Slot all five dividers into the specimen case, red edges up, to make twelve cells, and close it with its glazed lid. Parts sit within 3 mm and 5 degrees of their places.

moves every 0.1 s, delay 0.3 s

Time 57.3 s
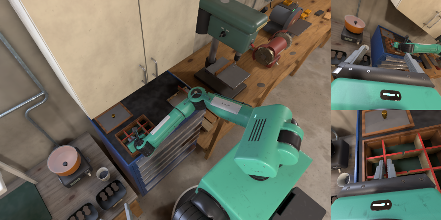C556 R450775385448566554572501569024e547708413 L453721281466526590583463542110e539769219

R501487499
R505478503
R511471510
R521474520501500501500
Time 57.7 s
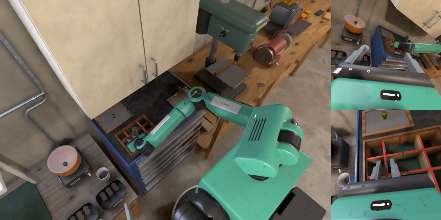C556 R450773384448566554572501569024e547707413 L453721281466526590583463542110e539769219

R532486531e527485531
R539494538502500501500e535489534
R541497541e540491534
R541498540501500501500e541491531
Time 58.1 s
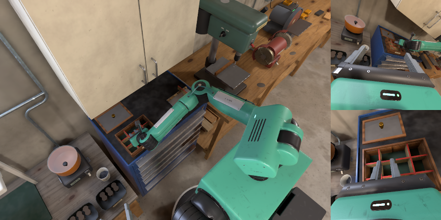C556 R456764390447565554572501570024e551702419 L453721281467526590583463542110e539769219

R541498539501500501500
R541498540501500501500
R541498540e546492523
R541499540e548490521
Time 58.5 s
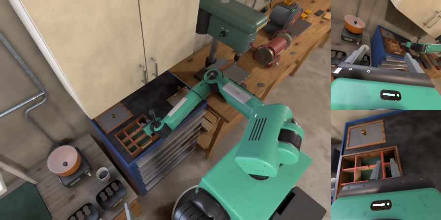C556 R475763410446563555572500570024e572696437 L453721281467526590583463542110e539769219

R541500539e549490518
R541500540e551492515
R542500540e553493512
R541501539e552492509
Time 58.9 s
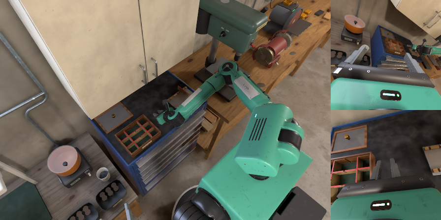C556 R492763427445563555571501570024e593693446 L453721281467526590583463542110e539769219

R542502539e552491506
R541501539499500499500e549492502
R541501539e550491500
R541502538499500499500e546493497
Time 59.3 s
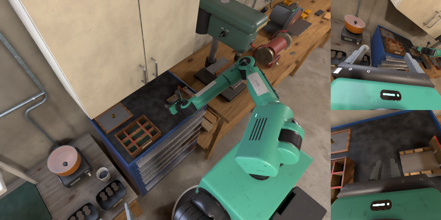C556 R507763442445563555571500570024e611690450 L453721281467526590583463542110e539769219

R540501538499500499500e544493495
R537499536499500499500e539491494
R533500530499500499500
R524499522
